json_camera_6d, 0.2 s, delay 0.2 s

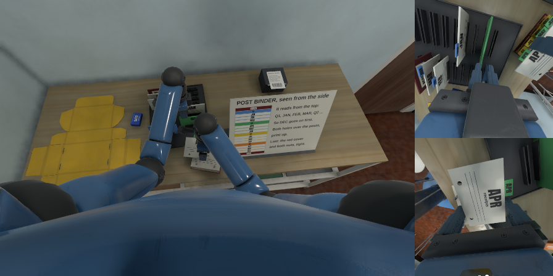R -15 42 810, -4 39 92, 8 -92 39, 89. L -104 -107 832, 4 41 91, 19 89 -41, 15. Base. Head 0 66. Camera 855, 0 -41 -91
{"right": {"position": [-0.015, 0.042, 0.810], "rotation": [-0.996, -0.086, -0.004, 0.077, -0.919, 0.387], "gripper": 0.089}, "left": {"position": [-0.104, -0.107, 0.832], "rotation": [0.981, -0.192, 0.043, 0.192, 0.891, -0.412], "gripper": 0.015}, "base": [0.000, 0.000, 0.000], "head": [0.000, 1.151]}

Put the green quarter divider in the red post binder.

{"right": {"position": [-0.015, 0.044, 0.810], "rotation": [-0.987, -0.147, 0.061, 0.159, -0.900, 0.406], "gripper": 0.079}, "left": {"position": [-0.104, -0.112, 0.838], "rotation": [0.989, -0.133, 0.063, 0.147, 0.904, -0.401], "gripper": 0.015}, "base": [0.000, 0.000, 0.000], "head": [0.000, 1.151]}
